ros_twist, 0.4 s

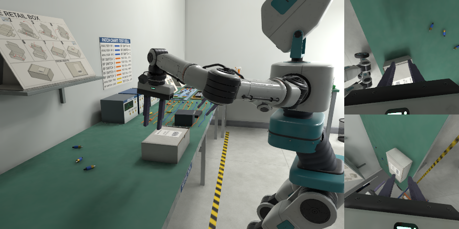R 461 47 158, 23 81 -54, -73 -23 -64, 45. L 492 422 173, 15 -2 -99, 96 23 15, 45. Base. Camera -84 1130 461, 54 -80 -26, -83 -56 -1

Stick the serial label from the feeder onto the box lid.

finished: true
